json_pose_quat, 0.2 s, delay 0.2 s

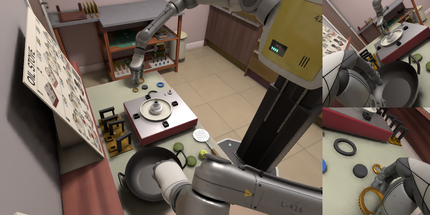R 493 -561 15, 0 0 -100, 71 70 0, 51, tips 13 16 134, 26 84 135, 7 84 135, -11 44 65. L 666 141 158, 0 -20 -98, 1 98 -20, 26, tips 15 -30 134, 25 -71 135, 7 -72 135, -11 -43 71. Base. Camera 799 350 699, -32 -64 -69, -90 44 1
{"right": {"position": [0.493, -0.561, 0.015], "rotation": [0.001, -0.387, -0.922, -0.001], "gripper": 0.051, "thumb": [0.013, 0.016, 0.134], "index": [0.026, 0.084, 0.135], "middle": [0.007, 0.084, 0.135], "ring": [-0.011, 0.044, 0.065]}, "left": {"position": [0.666, 0.141, 0.158], "rotation": [0.002, -0.003, -0.995, 0.102], "gripper": 0.026, "thumb": [0.015, -0.030, 0.134], "index": [0.025, -0.071, 0.135], "middle": [0.007, -0.072, 0.135], "ring": [-0.011, -0.043, 0.071]}, "base": [0.000, 0.000, 0.000]}

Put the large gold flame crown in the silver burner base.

{"right": {"position": [0.494, -0.539, 0.037], "rotation": [0.003, -0.387, -0.922, 0.001], "gripper": 0.037, "thumb": [0.014, 0.038, 0.130], "index": [0.025, 0.070, 0.133], "middle": [0.007, 0.074, 0.133], "ring": [-0.011, 0.045, 0.061]}, "left": {"position": [0.666, 0.140, 0.158], "thumb": [0.015, -0.029, 0.133]}}
